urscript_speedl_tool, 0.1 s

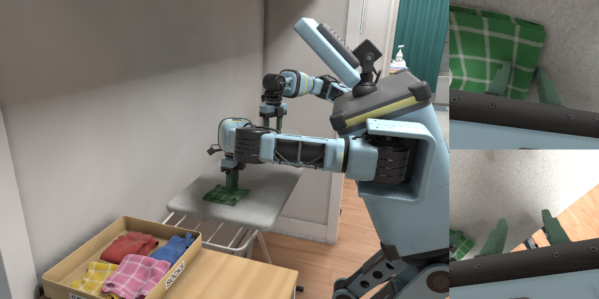R 198 430 1462, 0 100 -1, 83 0 56, 56. L 24 572 1232, -3 100 -6, 42 6 91, 41. Base. Camera 1466, 0 33 95, 100 1 0

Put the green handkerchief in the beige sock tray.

speedl(in_tool([0.000, 0.000, 0.000, 0.00, 0.00, 0.00]), a=5) # right
rq_move(126) # right
speedl(in_tool([0.000, 0.000, 0.000, 0.00, 0.00, 0.00]), a=5) # left
rq_move(172) # left
set_base([0.000, 0.000, 0.00])
